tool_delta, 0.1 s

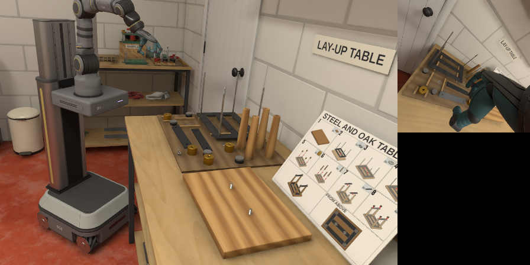R -194 245 1346, 0 100 0, 99 0 -12, 31, tips 13 9 91, 13 69 91, 5 37 63. Base. Camera 571, 4 40 92, 100 -9 0

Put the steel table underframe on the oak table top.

R498499500500500500500t500500500i500500500m500500500 B500504495
